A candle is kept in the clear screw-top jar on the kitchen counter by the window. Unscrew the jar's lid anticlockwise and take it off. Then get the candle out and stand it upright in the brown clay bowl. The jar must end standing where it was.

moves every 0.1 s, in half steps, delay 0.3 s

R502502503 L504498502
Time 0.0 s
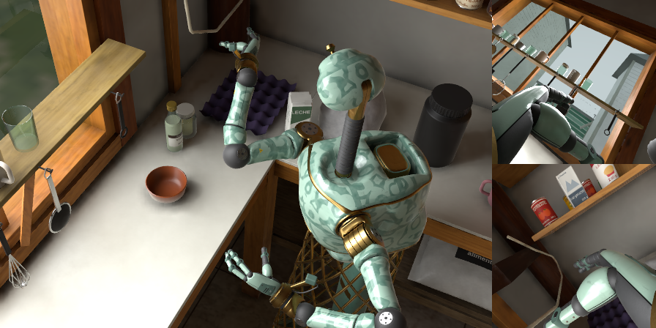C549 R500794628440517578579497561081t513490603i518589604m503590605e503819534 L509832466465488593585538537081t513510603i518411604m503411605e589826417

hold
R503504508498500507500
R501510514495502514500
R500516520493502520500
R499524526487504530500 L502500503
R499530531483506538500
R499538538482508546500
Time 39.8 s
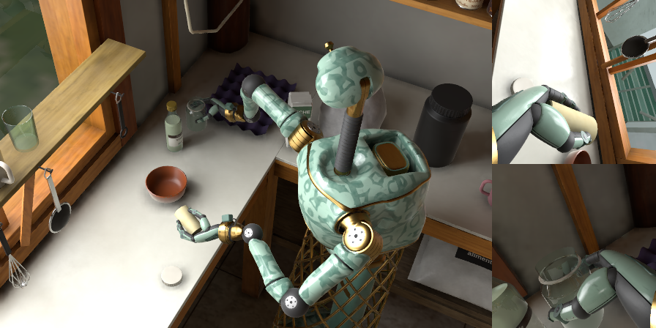C549 R466885641410537478475499597064t514502605i517577606m503578606e516823605 L468862513433497574562444554034t512481604i518438605m503433605e541862449

R499514496 L507520502423512508500e477470510
R502506496t501526498i500484500m500492500 L504524505426532496500e482458486
Rt500506500i500496500m500498500 L499528506432544486500
R505496496t500499500i500501500m500501500 L496528508437550480500
R512492499t500498500i500502500m500502500 L496528511437554477500
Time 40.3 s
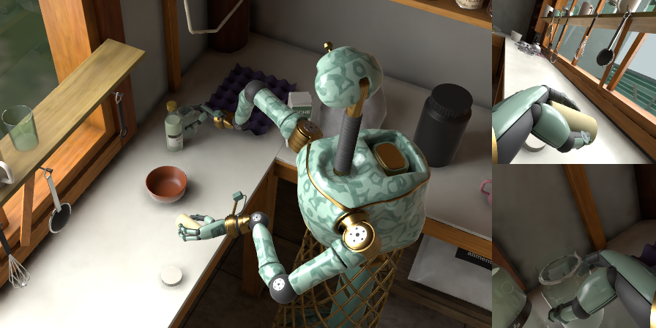C549 R459893640410538478476499597064t514502605i517578606m503578606e518830608 L469868513425536556562509578034t512482604i518438605m503433605e534857455

R520488503t500497500i500503500m500504500 L498526514437554477500
R525484503t501496500i500505500m500506500 L499526516437554477500
R531480504t500493499i500507499m500507500e497494500 L499528516436554478500e478430550
R536476505e498482497 L499530516436552478500e480444570
R542472503 L501534514439550479500e485460582
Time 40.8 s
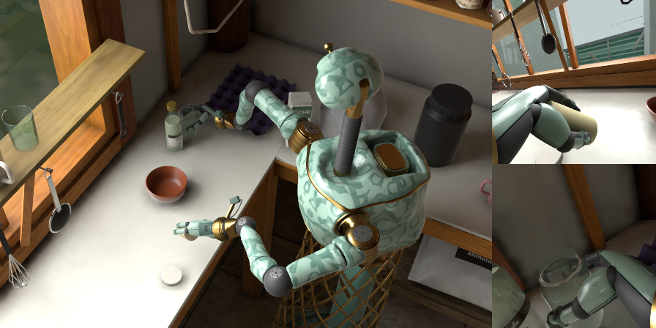C549 R460892640410538478476499597070t513498605i517581606m503581606e518829608 L468877516462580546592529526034t512482604i518438605m503433605e529839451

R546466490500494500500 L500544513445546481500e488492587
R539464475502490499500 L501550512459536486500
R518472451502484496500 L506550505478520491500
R499480436504480495500 L508542497
R491484429504478495500 L506532495
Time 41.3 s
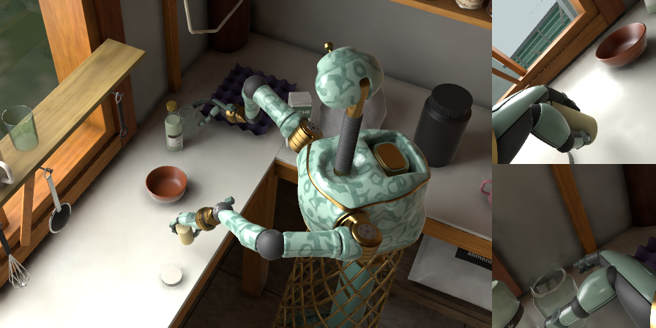C549 R470886641411538477474499597081t513491604i517587605m503588606e516823606 L468888519494600502594507468034t512482604i518438605m503433605e525826469

R490486427502478496500t499508501i500492501m500495500 L506524498
R490486430502478496500m500491500 L507516500
R489486433504478495500m500496500 L506508498t503481495i499515497m500504499
R486488432502478493500t500503500i500497500m500496500 L505508496t501495499i500503499m500501500
R485488431502478493500t500504501i500497501m500499500 Lt500501500i500499500m500499500
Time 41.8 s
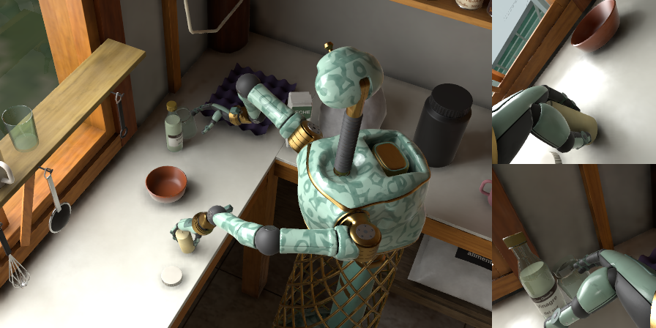C549 R470880624418543463458498591081t513492604i517586605m503587606e511816599 L468899520498600493591500459034t512482604i518438605m503433605e524832475

R485486431504478495500t500500499i501500500m500500499 Lt499502500i500497500m500497501
R488486431502478496500t500504500i500498500m500499499 Lt499502499i500496500m500495500
R491484432502480496500t500513500i500492500m500496500 L506500498t500505499i500495500m500494500
R492484430504480495500t500499500i500500499m500498500 Lt500516499i500487500m500487500
R494488432504478495500i500502500 Lt500514500i500489500
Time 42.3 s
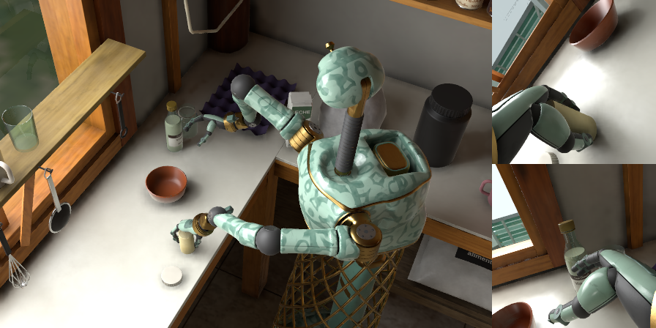C549 R467877605429549449440498580066t513501605i517578606m503581605e506809590 L468900520497600493591500459038t513485604i518436605m503432605e525833475

R495492431502478496500 L509494498m500494500
R500498430500478497500i500502500 L506484498t500503501m500501500
R504502429500476497500 L506470498
R507506430502476499500 L506450498
R508510431502478499500e487510472 L506434495
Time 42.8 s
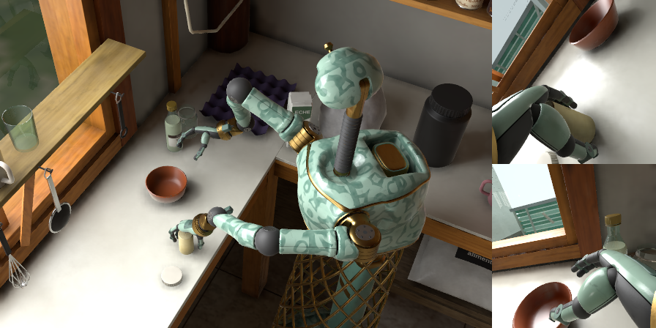C549 R464874586443554438426499567065t513501605i518578606m503579605e504803580 L468900520497600493591500459065t512499604i518423605m503419605e524833475

R510510430500478500500e485512471 L510420493501500504500
R510510430500476500500e488512471 L515420481504496512500
R511510432502476499500 L529442455509490526500
R510510430503478500500 L542466436515486536500e522472413
R510510430503478500500 L549478432517486539500e525504403
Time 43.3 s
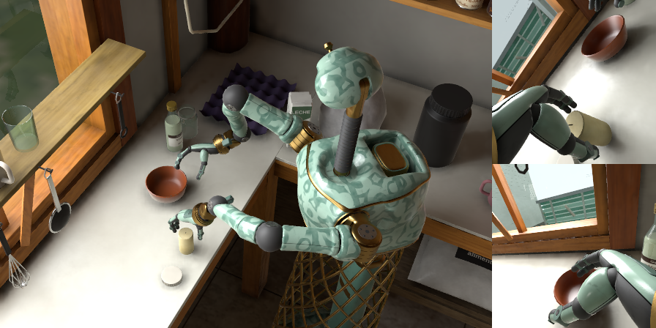C549 R466876566459555428413500549066t513500605i518578605m503579605e502804572 L468885519496600494591501460065t512499605i518423605m503422605e525823471

R510510430502478499500 L548480434517486539500e525532413
R509510436500480500500 L543482435516486541500
R506508445500482500500 L540484440517488539500
R506506455502484499500 L535488451515490533500
R506506465502488499500 L530490460511490527500
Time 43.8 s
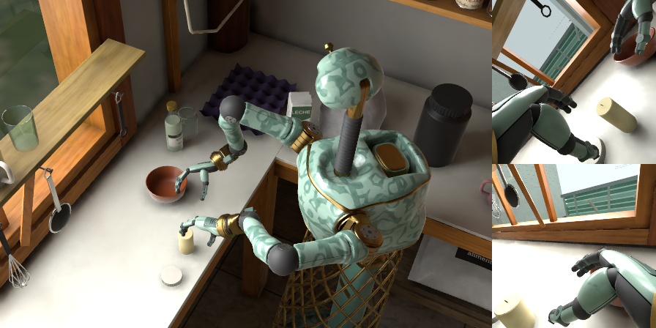C549 R468879547476557421404500530066t513500605i518578605m503579605e500805563 L477873504464593504590535473065t512499605i518423605m503422605e532817448

R505504474500492500500 L521494471506492518500
R505502484500494500500 L514496482504494512500
L508500491
R502500499
hold
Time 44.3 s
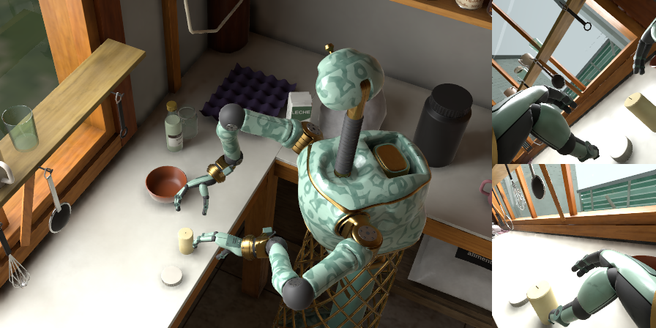C549 R470881535486557419401500517066t513500605i518578605m503579605e500807557 L484869492438578510577562487065t512499605i518423605m503422605e540827435

hold
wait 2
R503500500
R501500502
hold
hold
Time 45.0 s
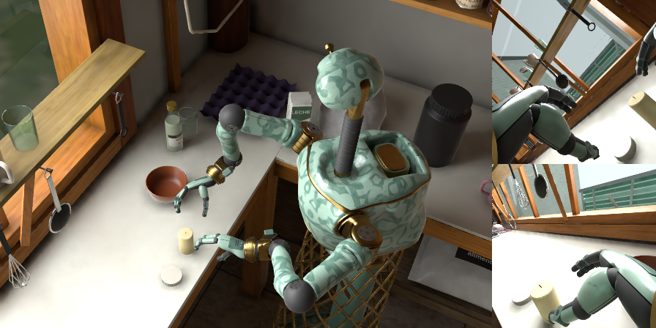C549 R470882534488557419401500515066t513500605i518578605m503579605e500807557 L485869491436577510576564488065t512499605i518423605m503422605e540828434

R499510483t500501500i500499500m500498500
R496522465t500503500i500498500
R494530452t500510500i500494500m500496500
R493532448t500503500i500498500m500499500
R495528454t500499500i500501500
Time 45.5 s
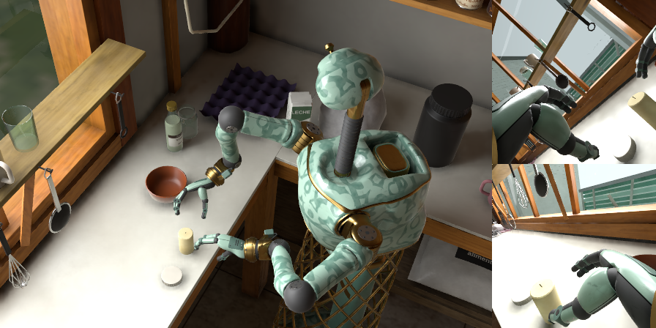C549 R469883532488557419401500515065t513501605i518578605m503578605e499807556 L485869491436577510576564488065t512499605i518423605m503422605e540828434

R496522465i500502500
R499516476
R501510484
hold
hold
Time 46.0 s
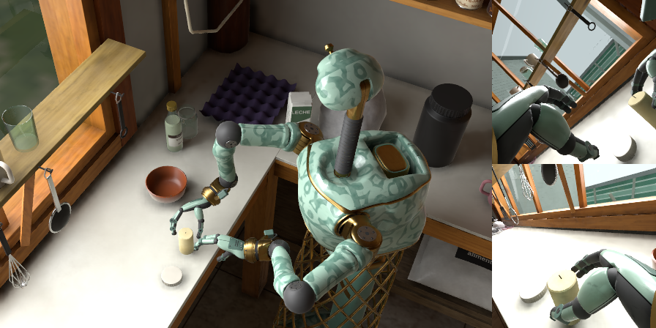C549 R467891520488557419401500515061t512503605i518576605m503576605e498815549 L485869491436577510576564488065t512499605i518423605m503422605e540828434

R503500500t500504500i500496500m500496500
Rt500511500i500488500m500488500
Rt500511500m500488500
Rt500511500i500489500m500488500
Rt500510500i500488500m500488500
Rt500499500i500499500m500497500
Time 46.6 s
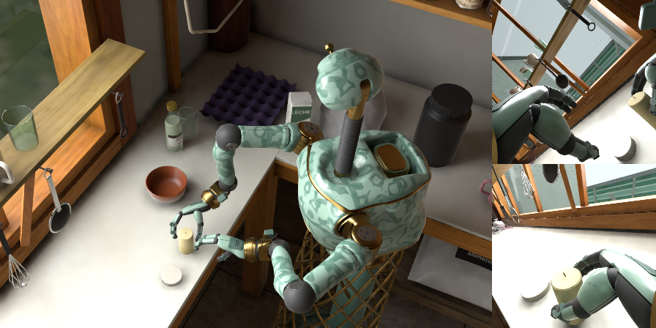C549 R466892519487557419401500515049t513508605i518569606m503570605e498816548 L485869491436577510576564488065t512499605i518423605m503422605e540828434

Rt501507499i500497499m500500499
Rt501516497i500494498m500499498
R501496502t501521496i500490498m500497499
R498476511t501518497m500495499
R495450526t501519496i499486497m500491498e512456513
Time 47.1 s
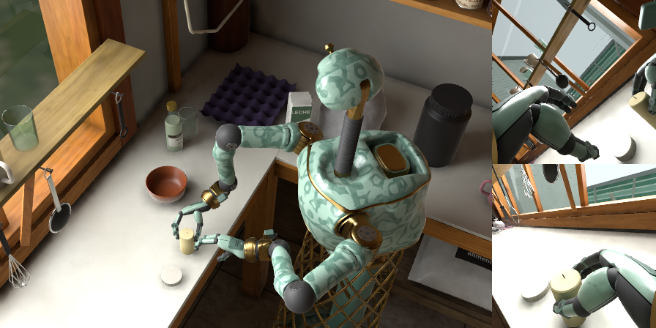C549 R467892519488558419401500515039t513512605i518563605m503564605e498816548 L485869491436577510576564488065t512499605i518423605m503422605e540828434

R490428543e520438523
R487420555498504501500t502519496
R480442573498516501500
R475470589500528500500
R473488596500532500500
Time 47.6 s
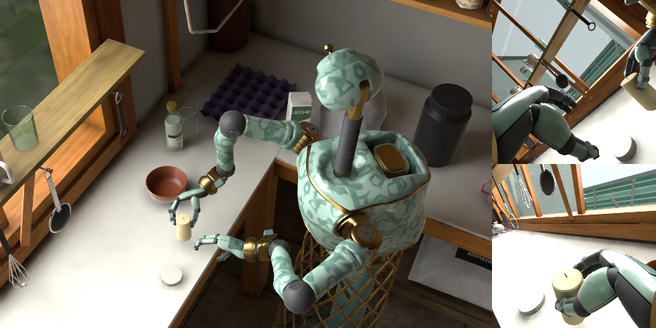C549 R464880526487558419401500516036t512515604i518563605m503563605e501807551 L485869491436577510576564488065t512499605i518423605m503422605e540828434

R472498599501536502500
R472500599501538502500e497510530
R473500596500536500500e497510525
R475500587500532500500
R480500576501530502500
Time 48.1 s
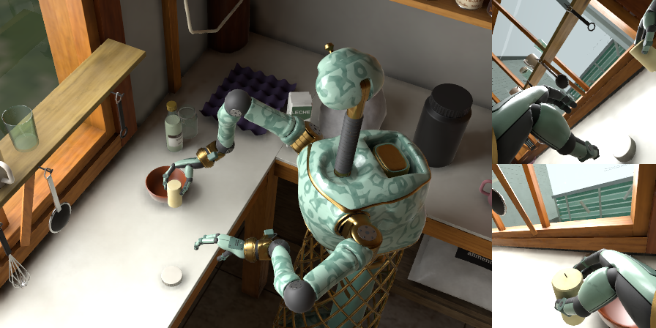C549 R456874551465557426409500542036t513514604i517563605m503563605e503800564 L485869491437577510576564488065t512499605i518423605m503422605e540828434

R484498558501522502500
R491498537502514499500
R496498518502508499500
R501498504501504502500
hold
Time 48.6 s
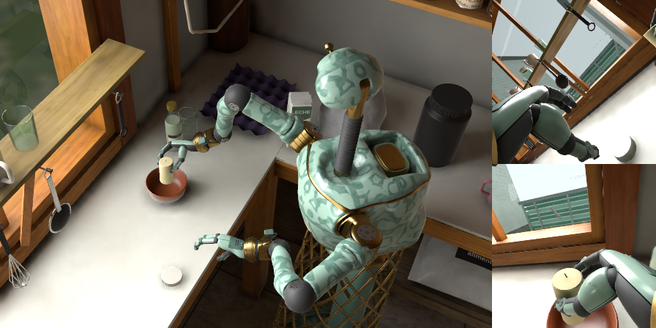C549 R448874572448557437423500564036t513514604i517563605m503563605e503801571 L485869491436577510576564488065t512499605i518423605m503422605e540828434

hold
R503514498503500498500
R502528496505500496500
R502540493506500495500
R502546493506500495500
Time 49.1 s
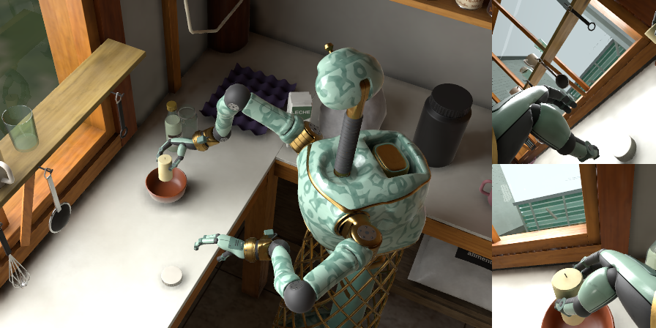C549 R448874574446558439425500566036t513514604i517563605m503563605e503801571 L485869491436577510576564488065t512499605i518423605m503422605e541828434

R502542496
R503534498502500499500
R504526499
R504518499
R504512499e493518490
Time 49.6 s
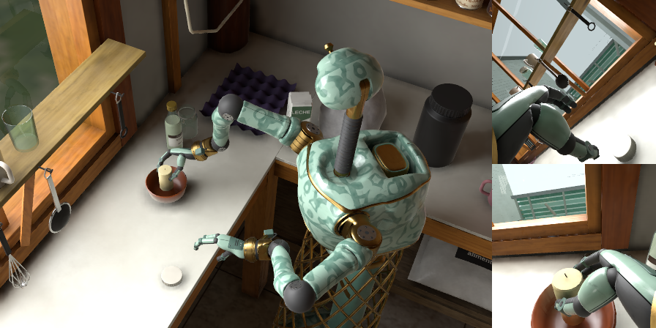C549 R447886573448562441425500566036t513514604i517563605m503563605e499809570 L485869491437577510576564488065t512499605i518423605m503422605e540828434

R504508499t500515497i500490498m501494499e494512489
Rt500505500i500497500m500498500e498506497
Rt500499500i500501500m500501500
Rt500498500i500502500m500502500
Rt501497500i500503500m500503500
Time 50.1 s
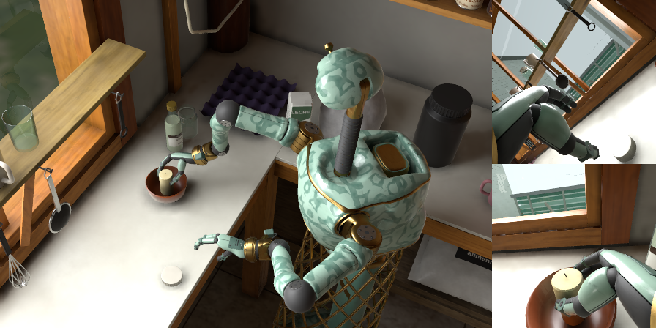C549 R447891573448562441425500566036t512514604i518563605m503563605e497815569 L485869491436577510576564488065t512499605i518423605m503422605e540828434

Rt501497500i500504500m500504500
Rt501490500i500512500m500510500
Rt500492500i500510500
Ri500507500
R502500499
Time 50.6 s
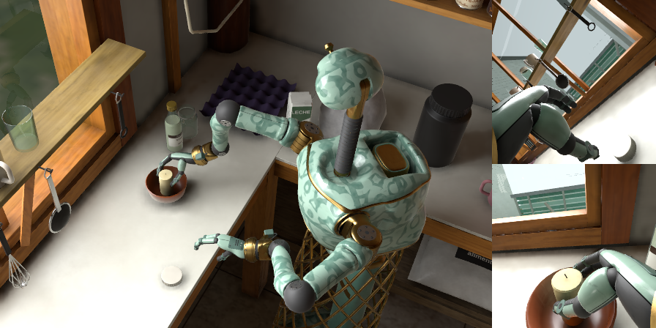C549 R447890573448562441425500566045t513510605i518567605m503567605e497815570 L485869491436577510576564488065t512499605i518423605m503422605e540828434

R503498500
R508490504
R513482508
R519472515
R525462523
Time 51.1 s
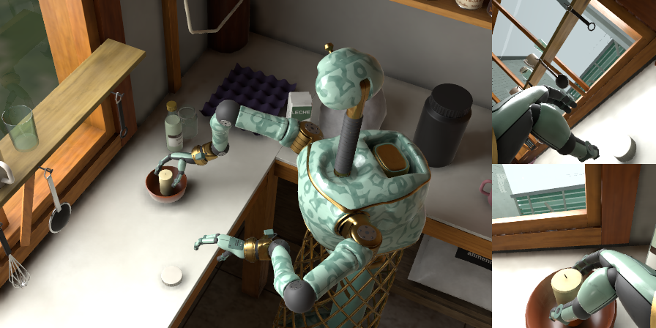C549 R447890573448562441425500566060t513503605i518576606m503575605e497815570 L485869491437577510576564488065t512499605i518423605m503422605e540828434

R528452527
R529444528
R527440525
R523438520
R521440517
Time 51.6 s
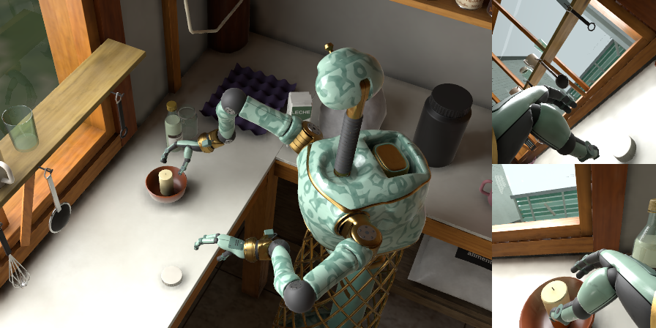C549 R453880579448562441425500566061t513503605i518576606m503575605e501806573 L485869491436577510576564488065t512499605i518423605m503422605e540828434

R517446512
R512460509
R508474507e510486490
R504486502
hold
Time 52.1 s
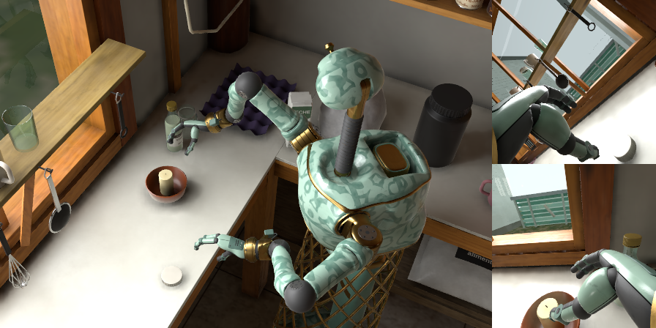C549 R458865585448563441425500566061t513503605i518576606m503575605e510793574 L485869491436577510576564488065t512499605i518423605m503422605e541828434

hold
hold
hold
hold
hold
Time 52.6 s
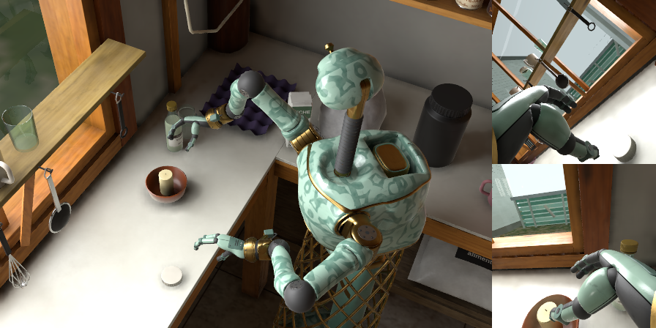C549 R458862586448563441425500566061t513503605i518576606m503575605e512791573 L485869491437577510576564488065t512499605i518423605m503422605e540828434

hold
hold
hold
hold
hold
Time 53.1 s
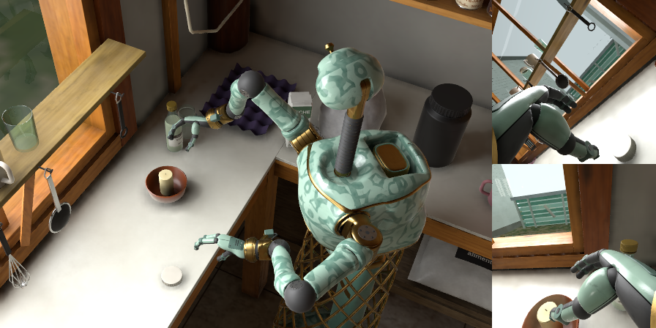C549 R458862586448562441425500566061t513503605i518576606m503575605e512791573 L485869491436577510576564488065t512499605i518423605m503422605e540828434

done
